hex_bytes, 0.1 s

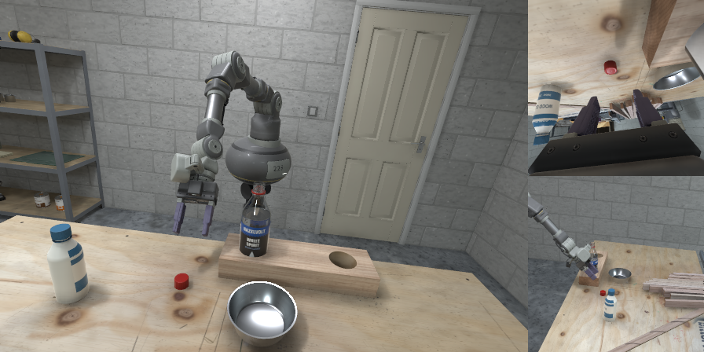R -147 360 564, -2 73 -68, 100 0 -4, 60. Camera 484, 3 34 94, 100 -9 0

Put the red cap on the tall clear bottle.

8347E789C8008008005C9
